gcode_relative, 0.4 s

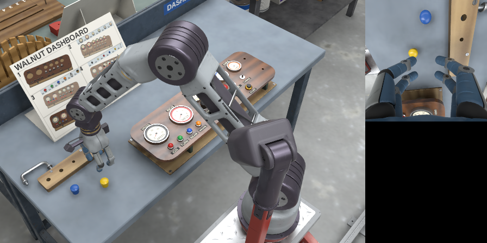R 765 212 85, -1 -2 -100, 99 -11 -1, 38, tips 18 -27 147, 18 27 146, -18 27 146, -18 -27 147. Base. Camera 0 626 1184, 46 -48 -74, -72 -69 0

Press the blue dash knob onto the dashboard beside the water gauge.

G91 G1 X11.9 Y69.0 Z-25.8 A0.0 B0.2 C5.8 S37.9
